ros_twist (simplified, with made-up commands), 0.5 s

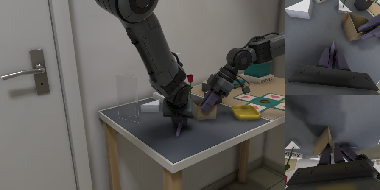R 315 51 52, 27 50 -82, -89 46 0, 15. L 325 158 20, 44 -47 -77, -73 -68 0, 25. Base. Camera -328 713 408, 81 -50 -32, -54 -84 -5

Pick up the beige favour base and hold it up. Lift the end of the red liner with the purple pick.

right_twist: {linear: {x: 0.000, y: -0.001, z: -0.001}, angular: {x: 0.00, y: 0.00, z: 0.00}}
right_gripper: {position: 0.012}
left_twist: {linear: {x: 0.001, y: 0.000, z: -0.001}, angular: {x: 0.00, y: 0.00, z: 0.00}}
left_gripper: {position: 0.022}
cmd_vel: {linear: {x: 0.000, y: 0.000}, angular: {z: 0.000}}
